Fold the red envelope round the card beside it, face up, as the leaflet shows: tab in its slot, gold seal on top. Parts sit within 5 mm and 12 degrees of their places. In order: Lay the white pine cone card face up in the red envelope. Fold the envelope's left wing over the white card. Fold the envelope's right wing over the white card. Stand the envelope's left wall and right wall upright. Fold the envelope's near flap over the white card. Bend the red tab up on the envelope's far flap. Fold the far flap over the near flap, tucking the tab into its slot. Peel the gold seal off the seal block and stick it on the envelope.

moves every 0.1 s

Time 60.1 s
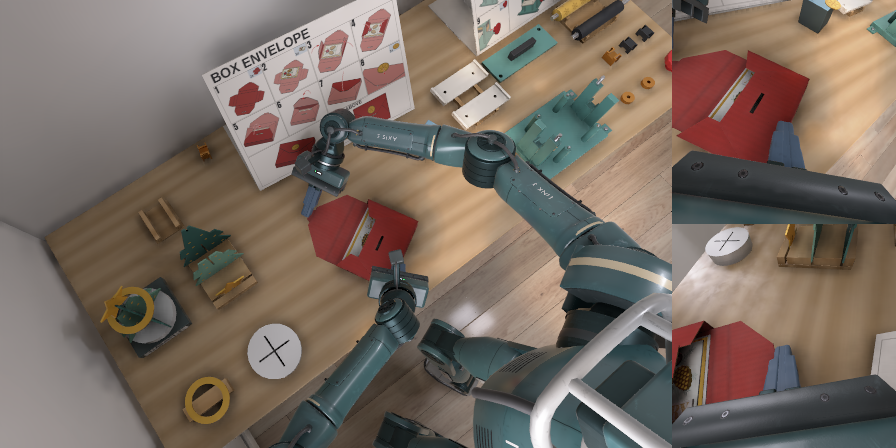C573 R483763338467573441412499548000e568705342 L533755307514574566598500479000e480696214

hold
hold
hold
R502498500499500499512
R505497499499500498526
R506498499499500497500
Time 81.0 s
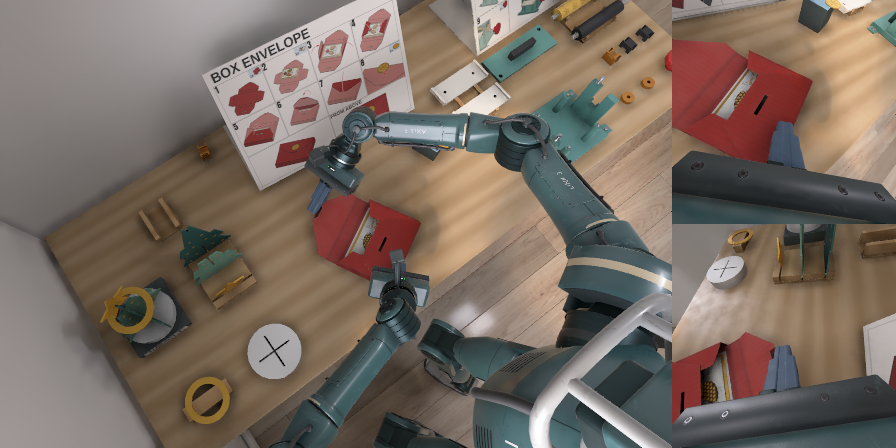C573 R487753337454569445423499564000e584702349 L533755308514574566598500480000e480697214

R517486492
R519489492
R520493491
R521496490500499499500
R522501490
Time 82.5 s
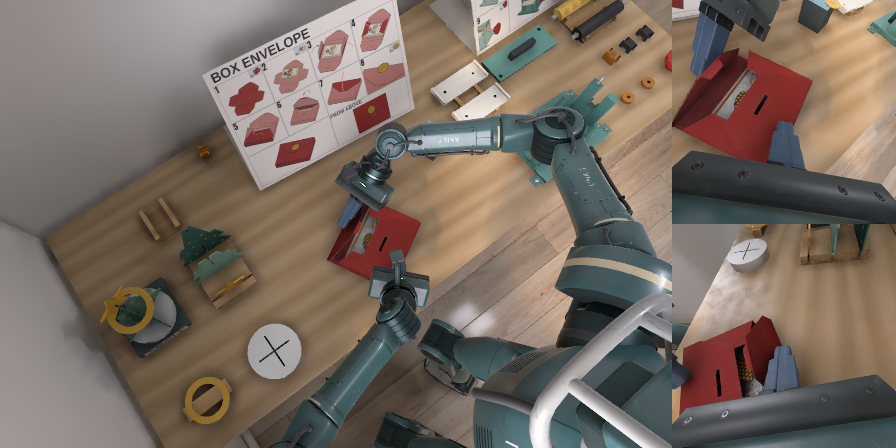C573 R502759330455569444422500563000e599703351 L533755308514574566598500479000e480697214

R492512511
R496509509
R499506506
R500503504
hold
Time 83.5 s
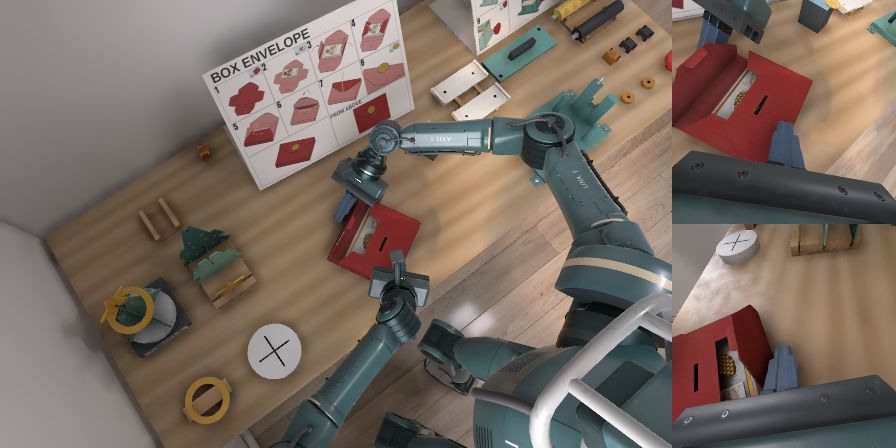C573 R501763334455570444422500563000e596705350 L533755308514574566598500479000e480697214

R506497500
R504494500
R504493499
R505492498499500500500
R507492497
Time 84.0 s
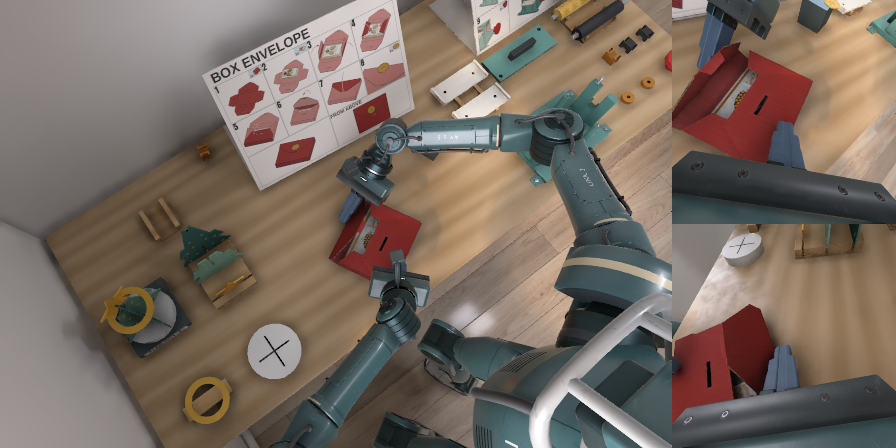C573 R503761333455570444422500563000e600703351 L533755308514574566598500479000e480697214

R508493496
R509495496
R509497495
R508500496
R505501498
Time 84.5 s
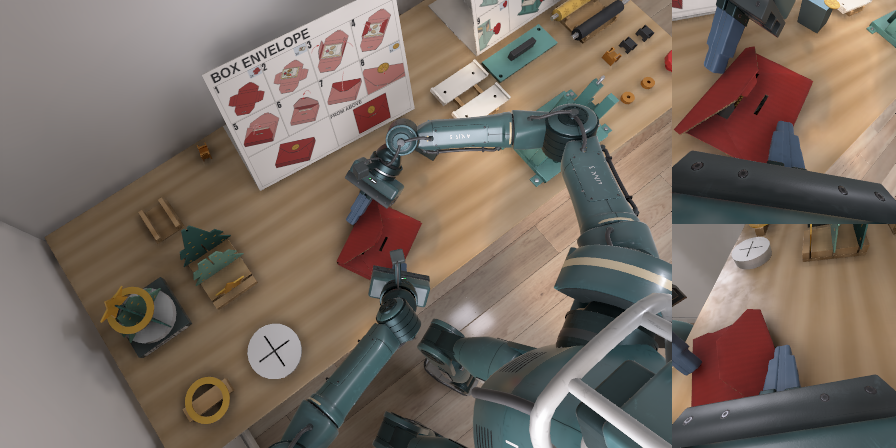C573 R508757331454569444423500563000e605701352 L533755308514574566598500479000e480697214

R497502502
R490502505
R486503507
R486502507
R493495504
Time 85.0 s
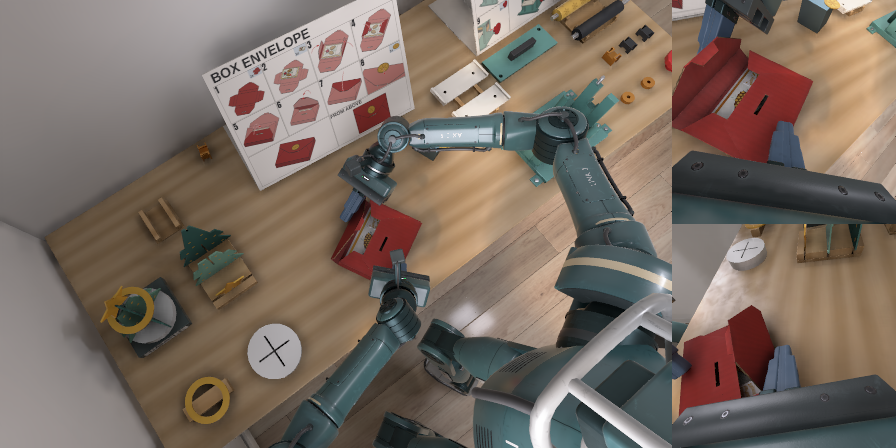C573 R503758333455569444422500563000e600702351 L533755308514574566598500479000e480697214

R499489501500501499527
R500492498495508493500e502491503
R499498495490516487500
R497501494488519484500
R498503494488518484500
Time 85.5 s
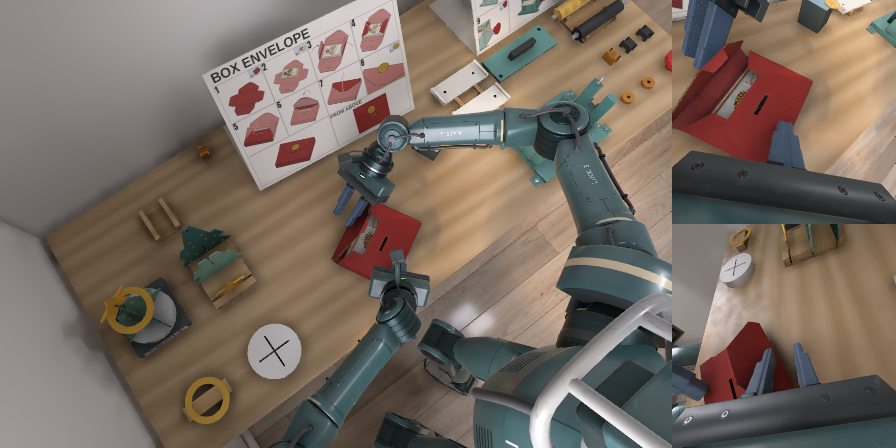C573 R502755332454570445438520576027e600699353 L533755308514574566598500479000e480697214

R503506494492511490500
R509508494
R510507495
R508504496
R508502497
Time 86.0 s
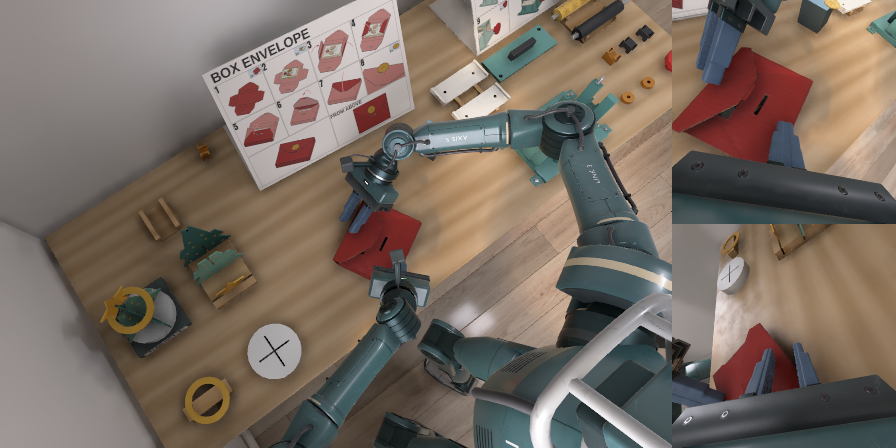C573 R506757328454569444448530580027e603699353 L533755308514574566598500479000e480697214

R508500497
R506499498
R504500499
R502501500
R501502500
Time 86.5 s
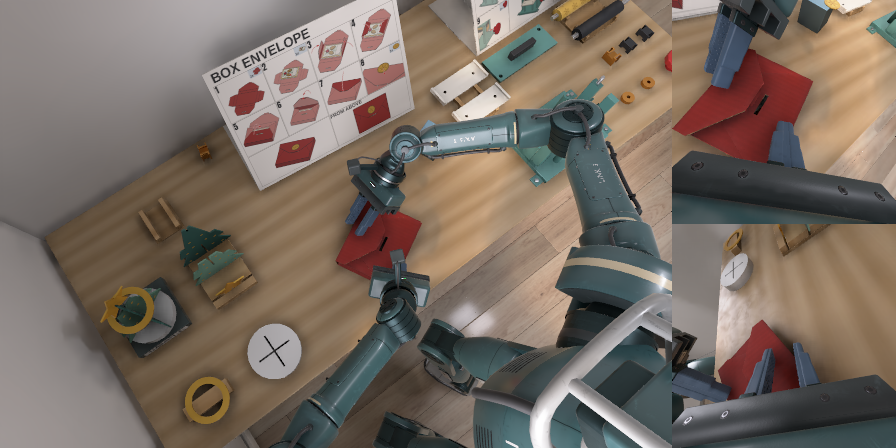C573 R509757327454569444448530580027e606698353 L533755308514574566598500479000e480697214

hold
hold
hold
hold
R501501500
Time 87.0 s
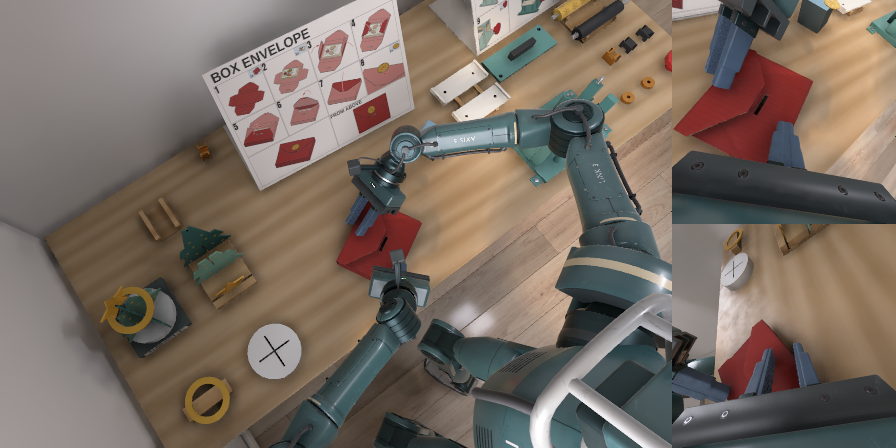C573 R509757327454569444448530580027e606698353 L533755308514574566598500479000e480697214

R502501500
R502501499
R502502500
R501502500
hold
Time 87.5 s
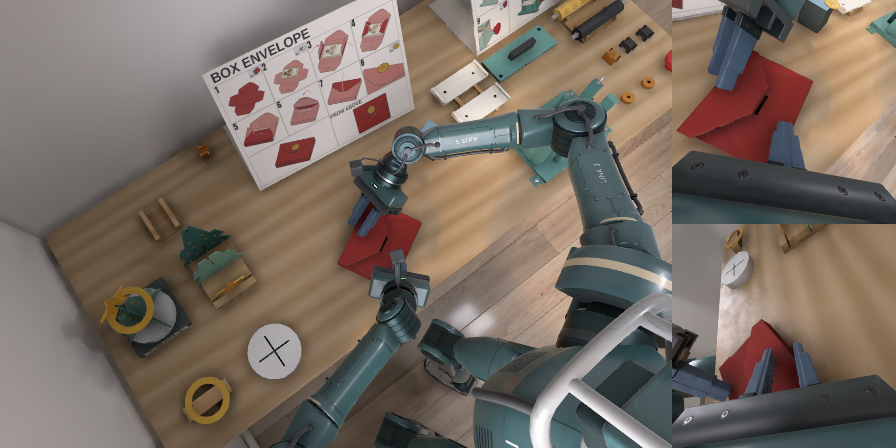C573 R510757326454569444448530580027e607698353 L533755308514574566598500479000e480697214

hold
R501501499
R502501499
hold
R501502499
hold
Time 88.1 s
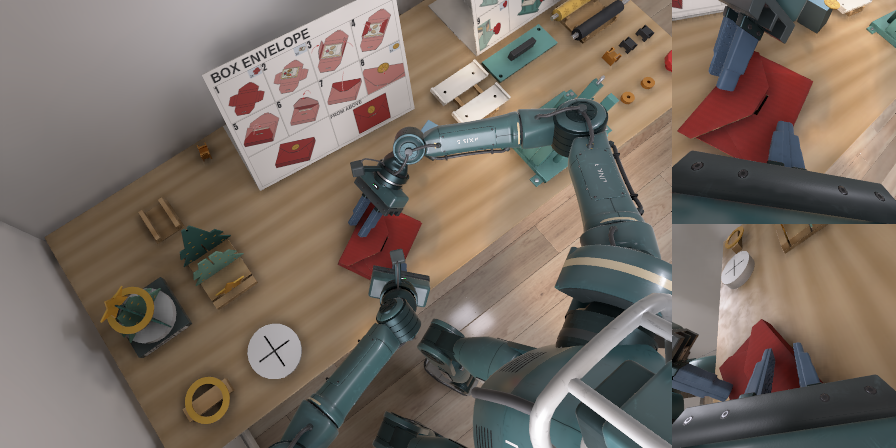C573 R510757326454569444448530580028e607698353 L533755308514574566598500479000e480697214

hold
R501503500
R501504500
R501505499
R501506499
hold
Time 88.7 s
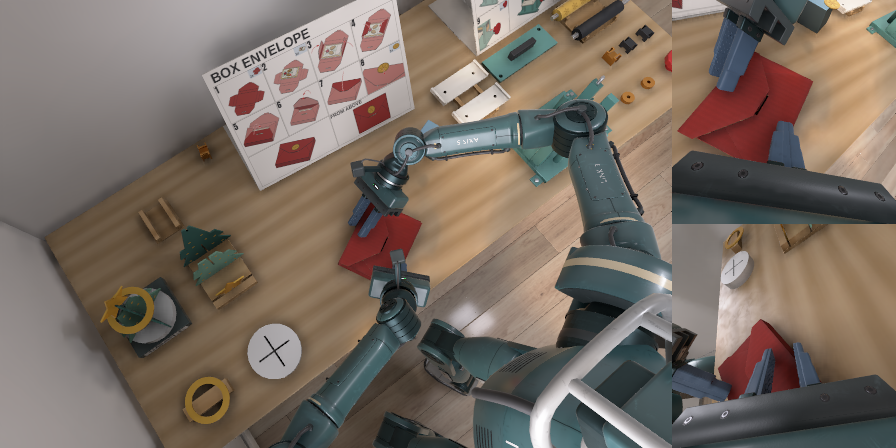C573 R510758326454569444448529580028e607698353 L533755308514574566598500479000e480697214

hold
hold
hold
L499509500
R501505499 L499508500
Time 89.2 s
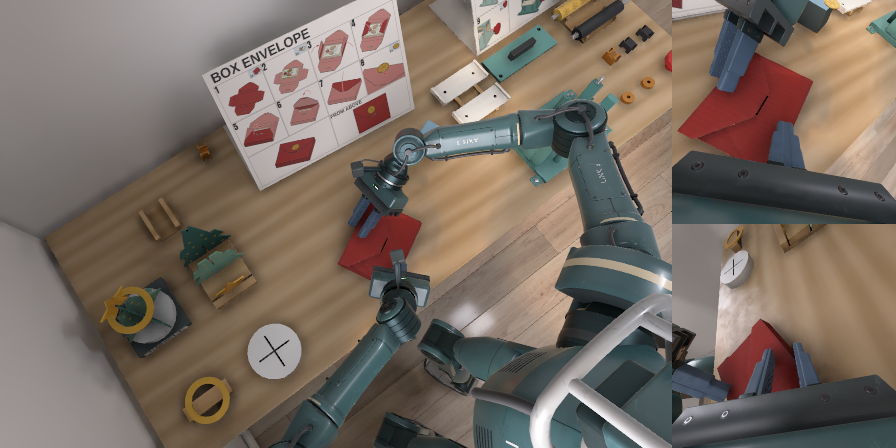C573 R510758326454569444448529580028e607698353 L534755308514574566598500479000e480697214

hold
R502506500
hold
hold
R500496500 L499498500e500492504
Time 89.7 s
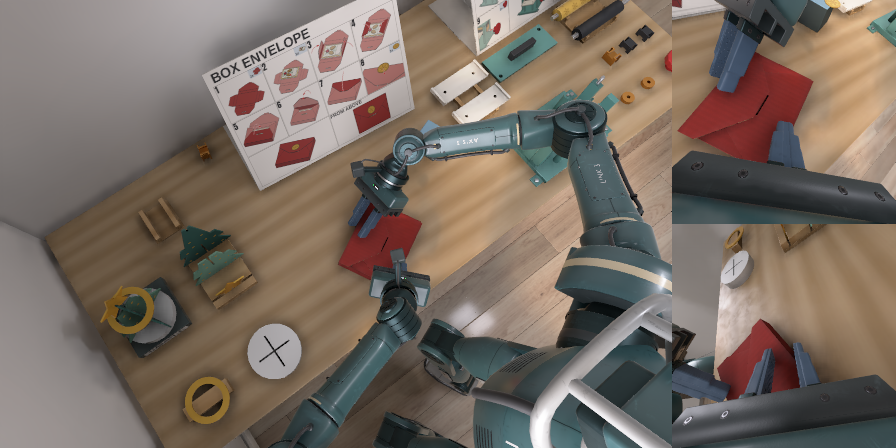C573 R510758326454569444448530580028e607698353 L534755308514575565598500479000e480697214

R499485501 L499488500
R499472500 L499475501
R502465497500501500497 L498468498
R502463494498504498500 L491469492503502502500
R501464490495507496500 L485473486507504503500e486483475
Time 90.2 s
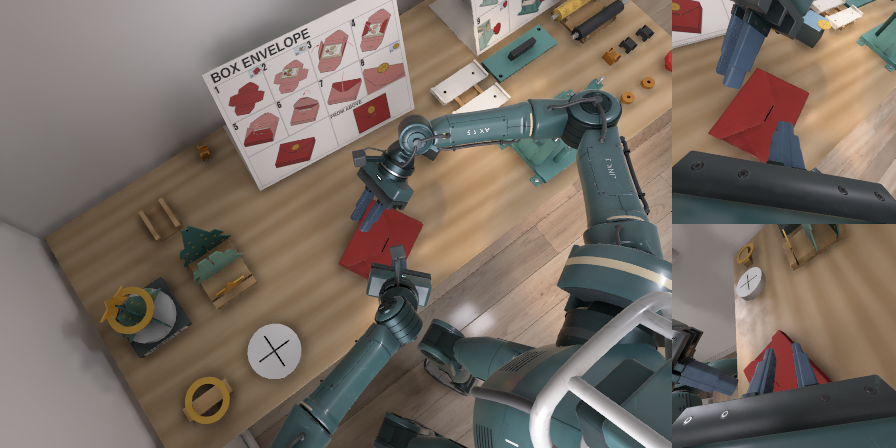C573 R511742324453569444452533581024e610693354 L531741305513574566597503478000e477688213

R500466486492509495500 L480477480509505503500
R500470486492510495500 L479482478509505504500
R499481491495507497500 L485489486506503503500
R499492496498503499500 L493496494
R500498499499501500500
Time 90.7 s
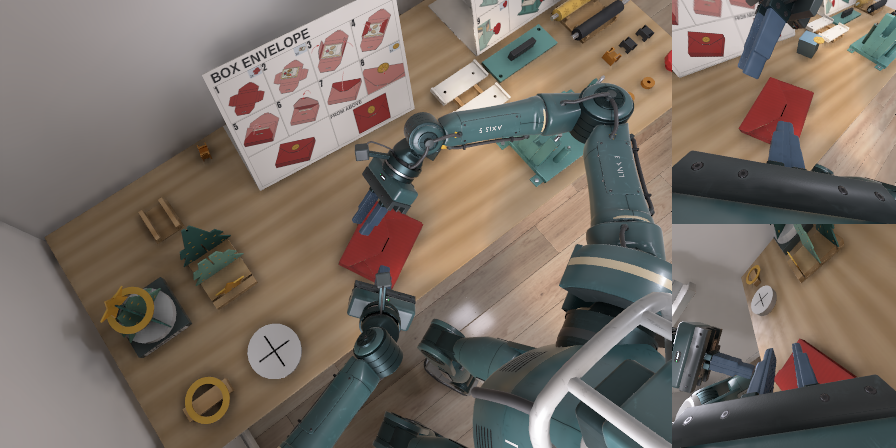C573 R510731319450566444464543583024e612688354 L523734298514566573596510473000e471684198

hold
L500500500
hold
hold
B500501495
B499501487
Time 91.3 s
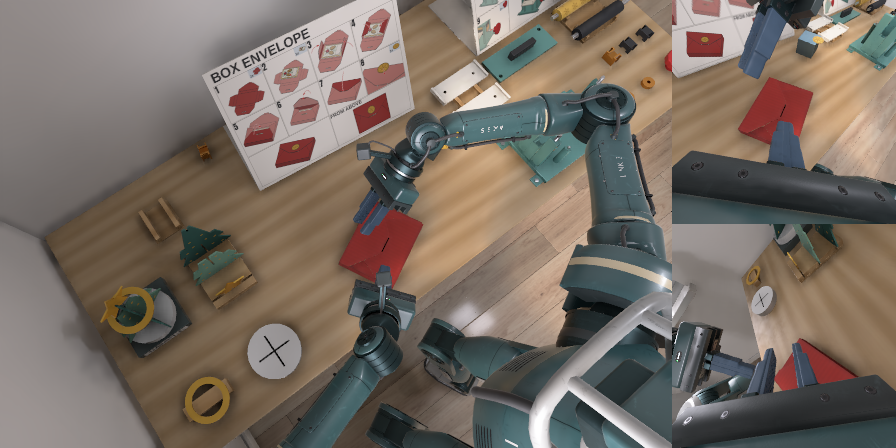C573 R511731320449566445465543583024e613688354 L523734298515567573596509472000e471683198

B498501477
B497502468
B496503460
B495503452
B494503444
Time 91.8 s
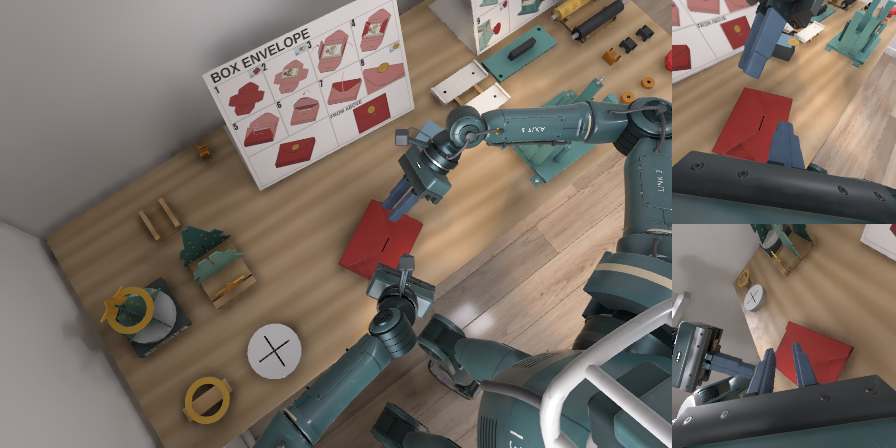C573 R527731328441566453478543587024e631688347 L536734304525567570590509458000e470683211

B493504437
B493505433
B493505428
B493505424
B492505422
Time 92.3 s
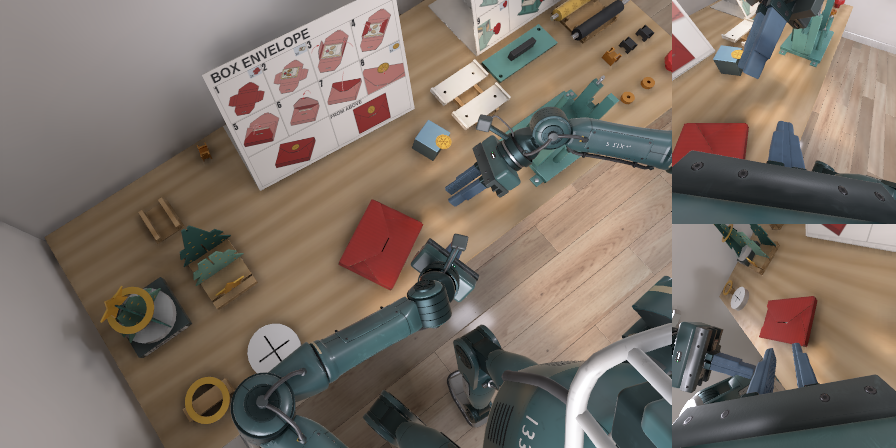C573 R560731335431566470502543590024e664688327 L562735310543567561576509436000e473684238

B492506420
R500500500 B492506420
B492505421
B492505422
B493505426
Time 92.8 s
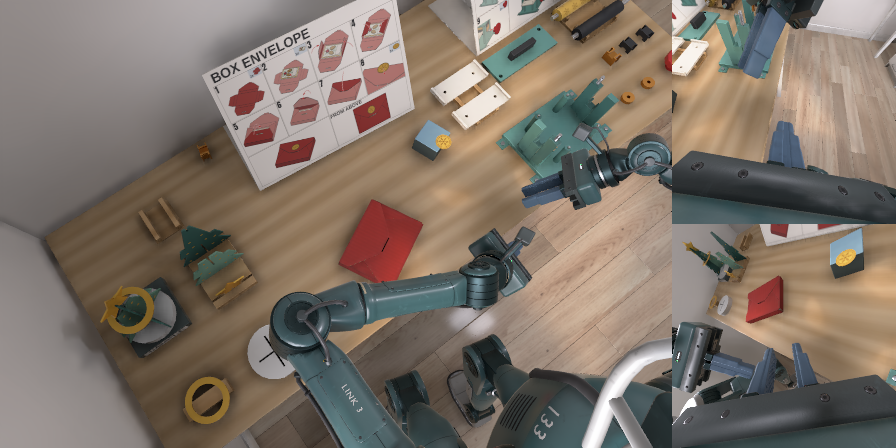C573 R593731333425566490527543586024e694688293 L589735309558567547556509417000e485683266

B493505430
B494504436
B494504442
B495504448
B495503455
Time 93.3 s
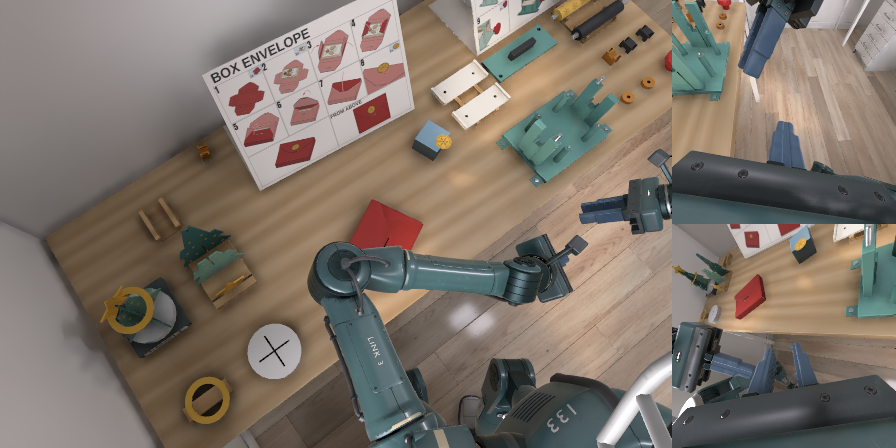C573 R622731324425566509548543577024e709688262 L612734301568567530533509406000e499684285

B496502464
B497501473
B499501482
B499501491
hold
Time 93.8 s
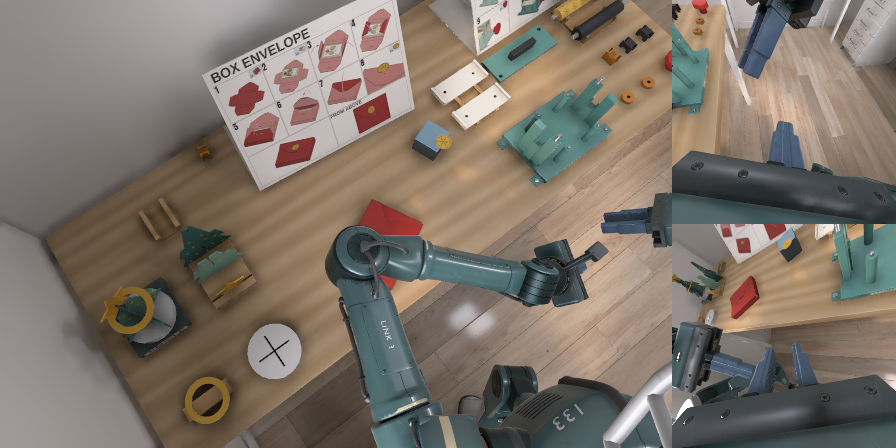C573 R631731319426566515553543573024e713688249 L619735297570567525525509404000e506684291

hold
hold
R486502509496506502500 L487501517500497499500
R472504518492513505500 L473502534500495498500
R467505522491515506500 L467503540499494498500e473493490
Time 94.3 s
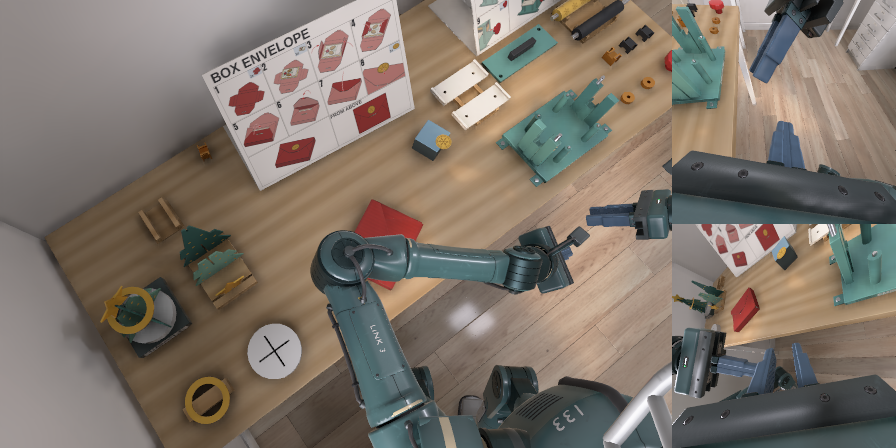C573 R623732325425563519559551562024e710690253 L611735307570565529531509405000e501683289

R468505522491515505500 L468503539499494498500e478490491
R469505521491515505500 L469503539500494498500e482489492
R468505522491515506500 L468502540500493498500
R468505522491515506500 L468502540499493499500
R469505522491515505500 L468503539499494499500
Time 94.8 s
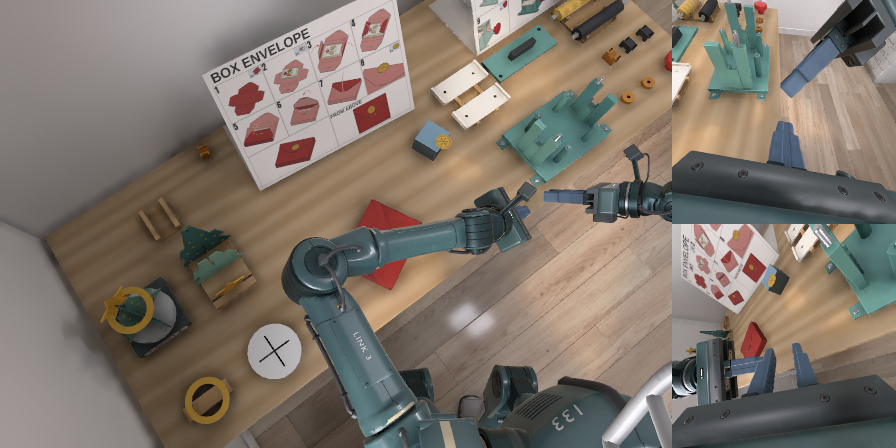C573 R605735337425559530566566535024e701695266 L595736329568564536542506409000e491678285

R469506521491515505500 L469502539500494498500
R468506521491516505500e488502512 L468503539500493498500e497486498
R469505522491516506500e474501522 L468502540500493498500e500488499
R469506522490515506500e485499512 L469502540500494498500e496503498
R470507523490515505500e470504520 L468503539500494499500e492520496
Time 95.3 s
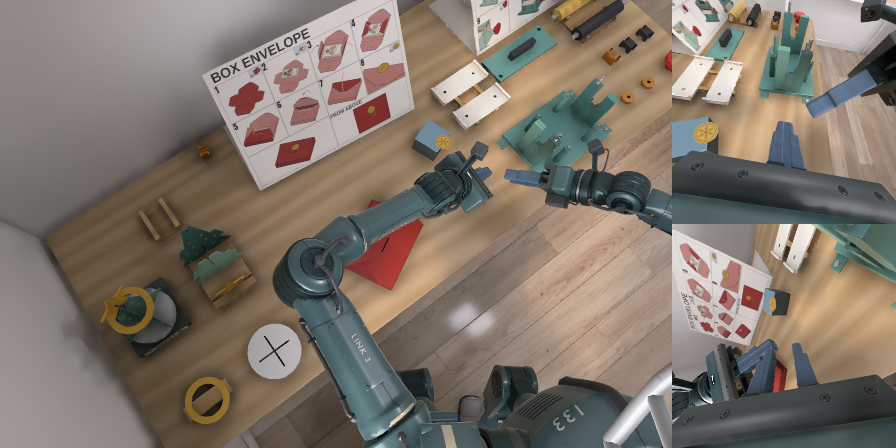C573 R589738349429557542564577504024e687696279 L578738351566561544553504415000e488674283

R471508523490515505500 L468504538499494499500e493528495
R473507522491515505500 L468503538499494498500e497526496
R475508523491516505500 L469503538500494498500
R478509523491516505500 L469504538500493498500
R481512522491515505500 L472507534500494499500
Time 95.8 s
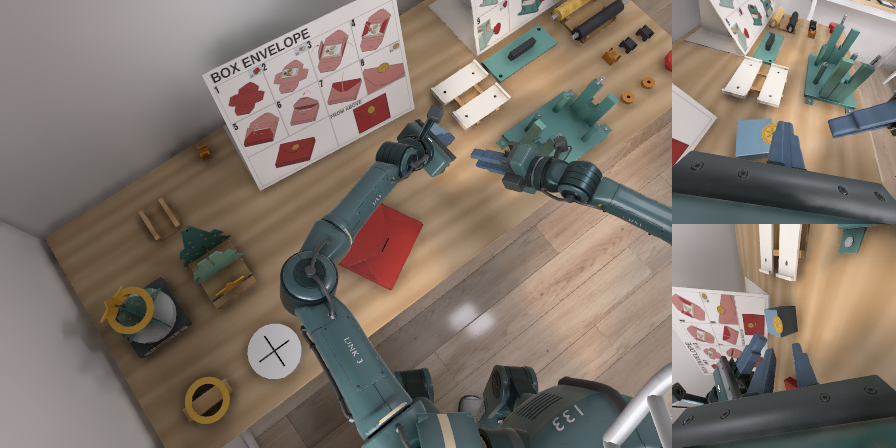C573 R575742362436558551552581474024e670701287 L561740372563559550562500422000e488687282

R485513521492514505500 L479509527500495499500
R489516516493512504500 L486512518
R494519510495508503500 L492509509500498500500
R498521505 L498503503
R500514502
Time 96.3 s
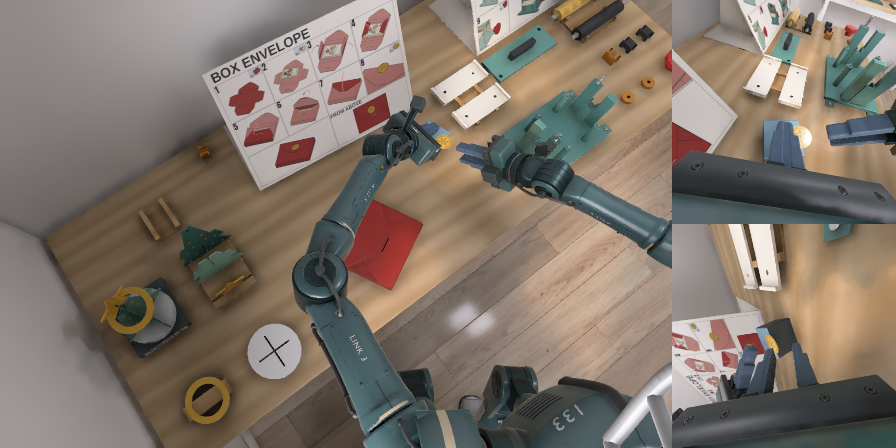C573 R571751368441559555543581460024e658707288 L556743379561559552565499424000e492693283

R500506500
hold
hold
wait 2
L499500499
R500499499 L499499499
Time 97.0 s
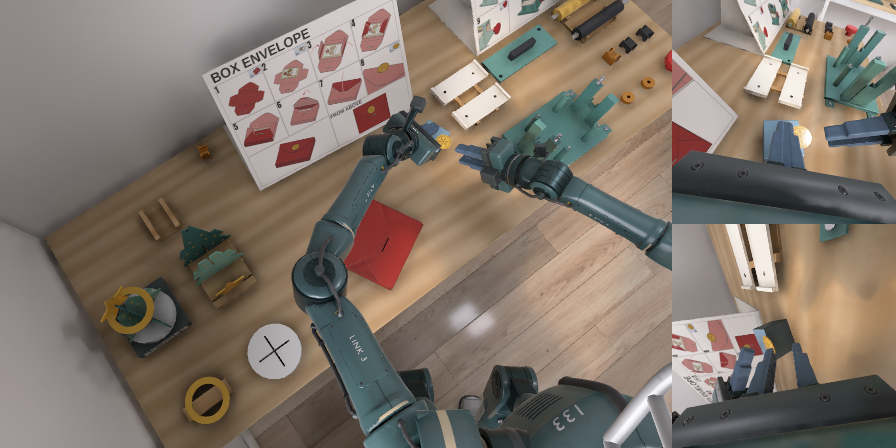C573 R570752368441559555543581460024e658707288 L556743379561559553566500424000e492693283

hold
hold
hold
R495501504500501500500 L499508502500501500500
R491501507 L499515503
R489500507 L499515502
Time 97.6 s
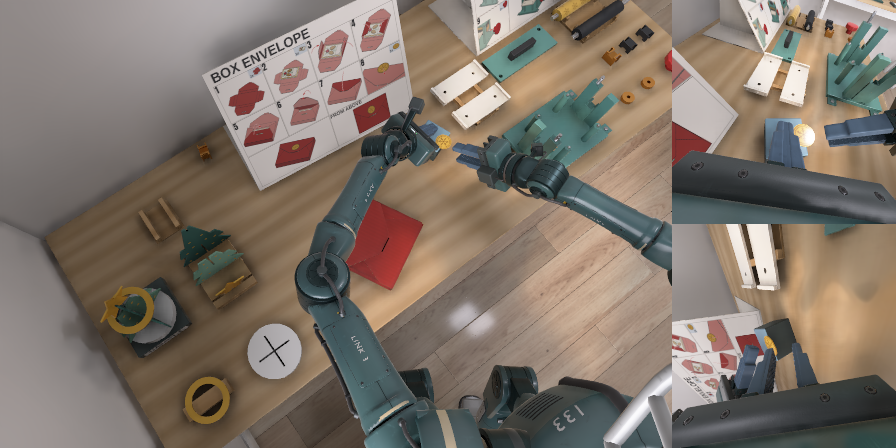C573 R569752370441559556543581460024e655707288 L555746380562559552565500424000e494695283

R489500507500501500500 L500511501
R490500507 L500508500
R492501507 L499511499
R495501505 L499511499
hold
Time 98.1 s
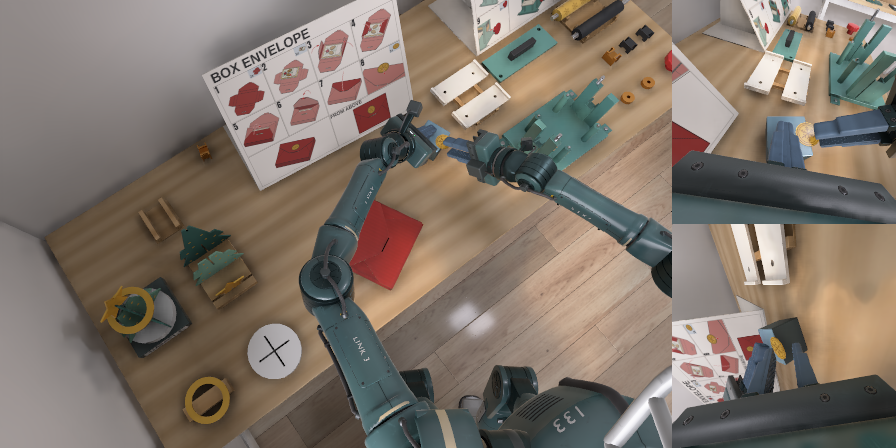C573 R564752373442559556543581460024e648707290 L555748380562557553565500424000e495698283

R500501502
R500501502499500500492
R500501501
R500501501500500500500
R500501501500500500493
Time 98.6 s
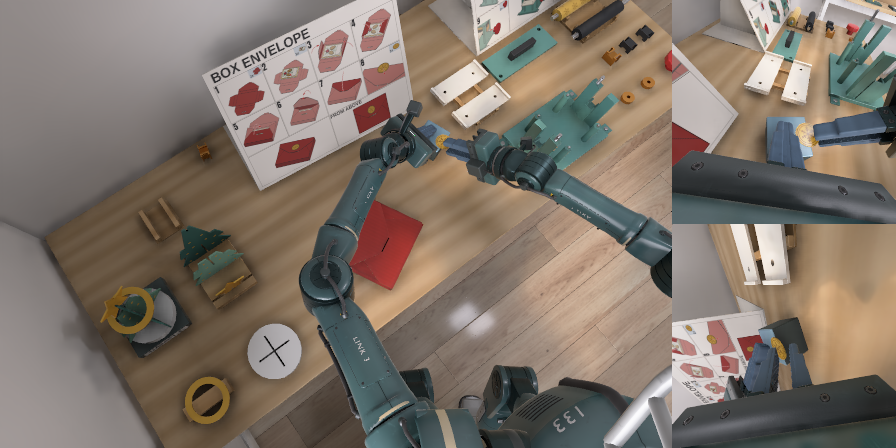C573 R564752373442559556542581459016e648707290 L556748380562557553565500424000e495698283

hold
R500501501500500500497
hold
R500502501500500500497
hold
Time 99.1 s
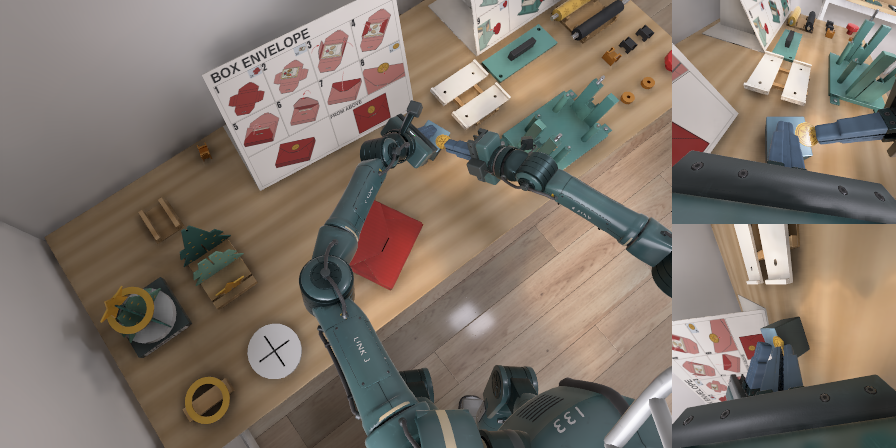C573 R564751373441558557542582461002e648706290 L556748380562557553565500424000e495698283

hold
hold
hold
hold
hold
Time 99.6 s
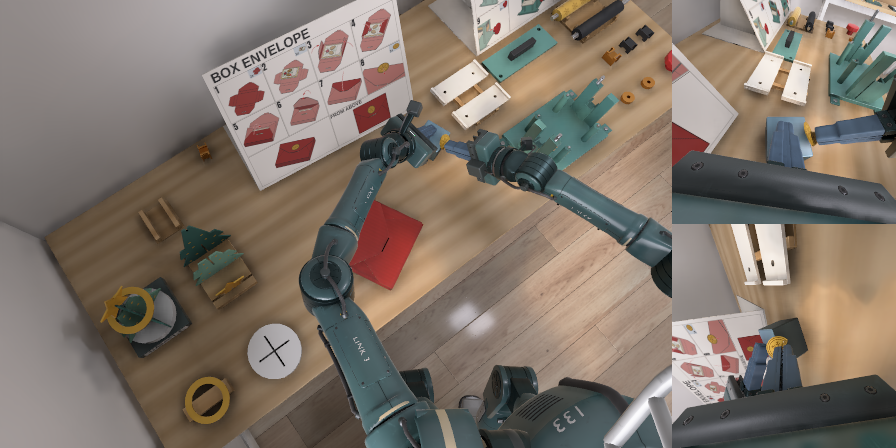C573 R564752373442558556542581460001e648707290 L556748380562557553565500424000e495698283

hold
hold
hold
hold
R499502502
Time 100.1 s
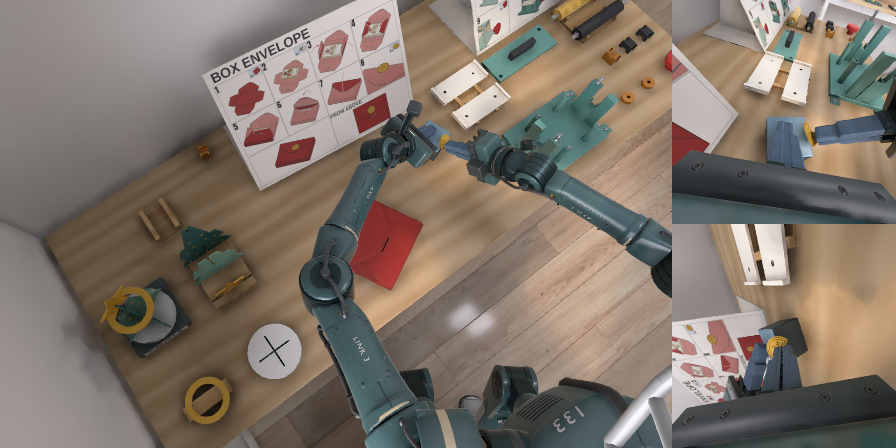C573 R564752373442558556542581460001e648707290 L556748380562557553565500424000e495698283

R499503503
hold
hold
hold
R500498500 L499512499
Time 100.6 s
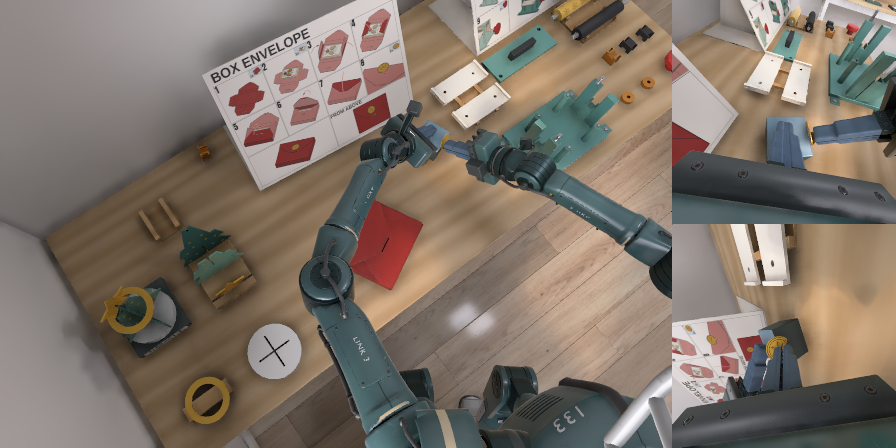C573 R564752373442558556542581460001e647707290 L556748380562557553565500424000e495698283

R501495500 L500513499
R501494500 L500513498498501502500
R501494500 L499513498
R502491499
R504490499
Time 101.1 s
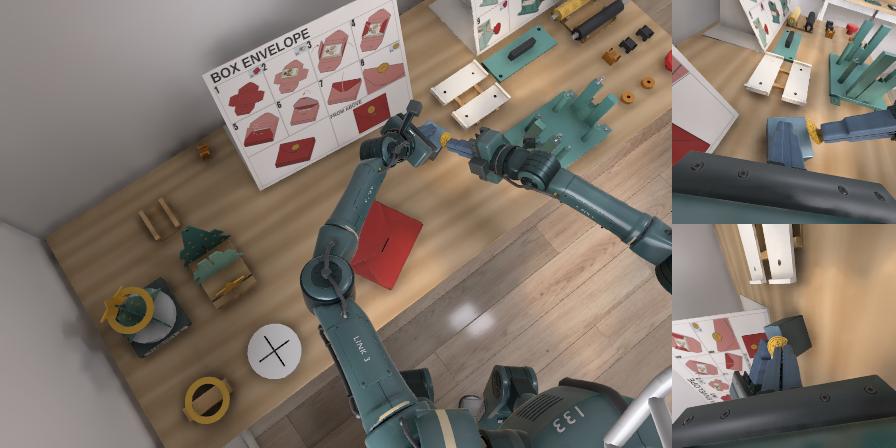C573 R565748373442558556542581460001e650705290 L555748381562557553565500424000e495698283

R503493499
R500498500
hold
hold
R490498488498498498500e500495502 L497500495
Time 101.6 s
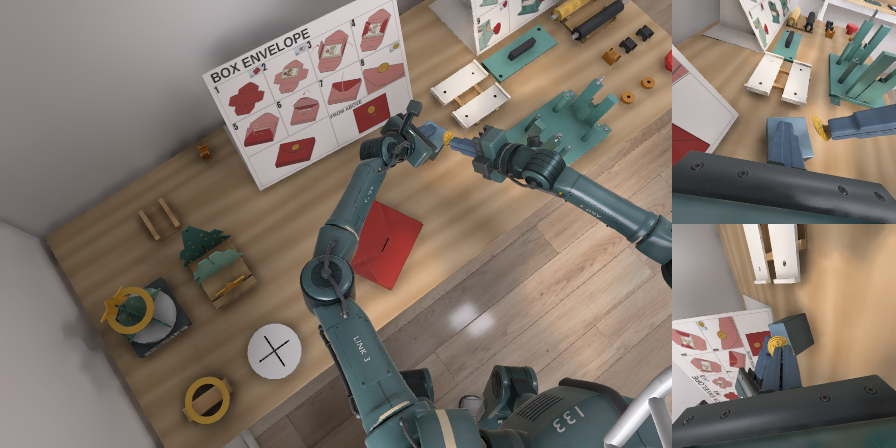C573 R565746372442558556542581460001e652705290 L556748381563557553565500424000e495698283

R478496473497496497500e498495503 L493489491
R471497464497496496500e494498501 L485484483
R469500460497495496500e490501500 L477487472500500500500
R467502458497495496500e486501500 L471493466
R467504458497495495500 L468497463500501499500
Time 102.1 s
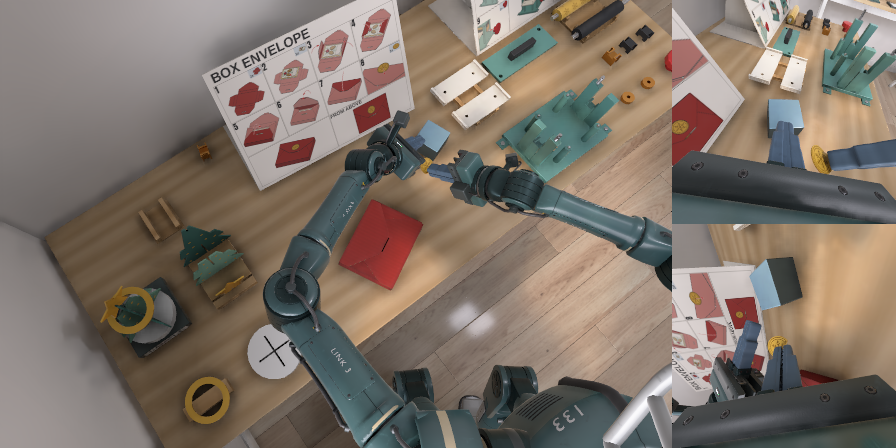C573 R550746354442565548551576459001e648704291 L546743369562559553565500424000e479691275

R467503458497495495500 L467499460
R468503459497495496500 L466500459
R468503459496494496500 L466500459500501499500
R469504459496494496500 L466501459
R471505461497495495500e474498498 L466501460
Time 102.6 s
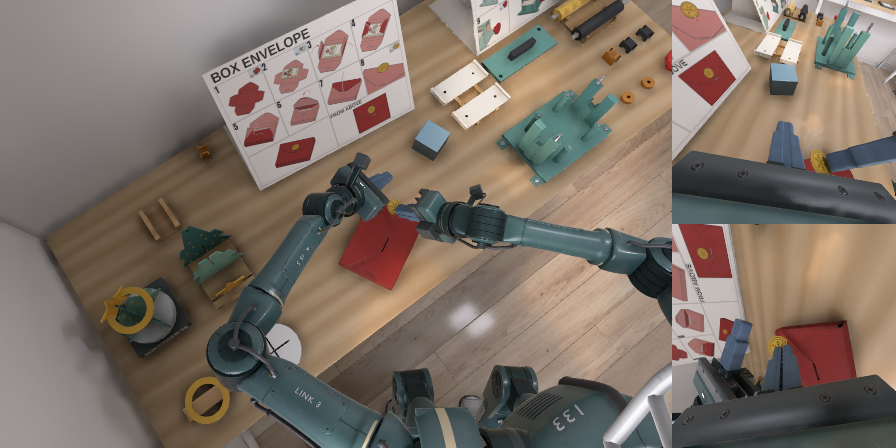C573 R532748332443573538561568460001e635705290 L527743348563558552564500423000e461689254

R474508465497495496500e475499497 L467501461500501500500
R481513476498497497500 L470503464500502500500
R489517486 L473506468
R495511494499500500500 L482512478
R499504499 L491516489
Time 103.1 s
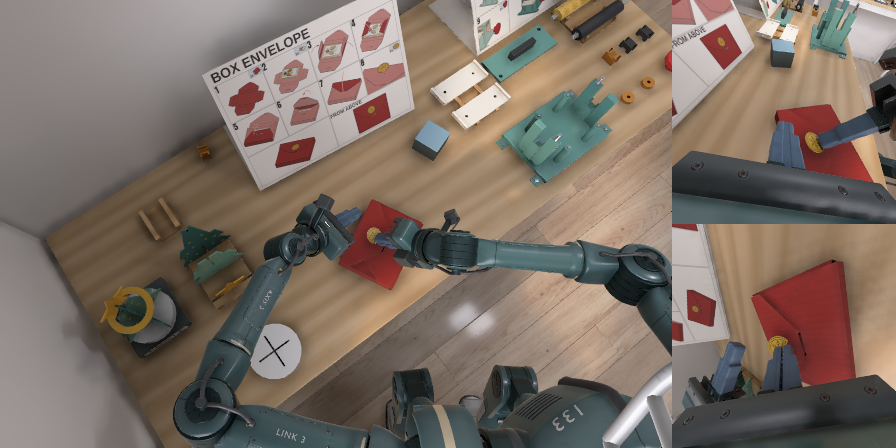C573 R523754320445577533566564460001e626707288 L511745330564558552563500422000e453686235

L496513496
hold
hold
L500501500
L500501500
